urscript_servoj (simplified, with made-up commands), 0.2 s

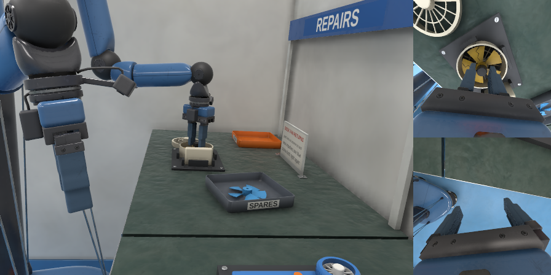R joints 34 8 103 5 -102 109, 450 -442 146, 17 -2 -98, 62 -78 12, 94. L joints 1 6 90 0 -96 -113, 471 222 55, -1 0 -100, 93 -37 -1, 30. Torso joints 777. Base. Camera 700 -825 335, -18 95 -24, 98 20 7
right: servoj([0.5915, 0.1458, 1.7912, 0.0855, -1.7808, 1.8956])
right: rq_move(0)
left: servoj([0.0141, 0.0985, 1.5730, -0.0018, -1.6771, -1.9675])
left: rq_move(174)
set_torso([0.777])
set_base([0.000, 0.000, 0.0000])

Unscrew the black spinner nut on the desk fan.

left: servoj([0.0129, 0.0980, 1.5731, -0.0035, -1.6759, -2.1502])
set_base([0.000, 0.000, -0.0001])
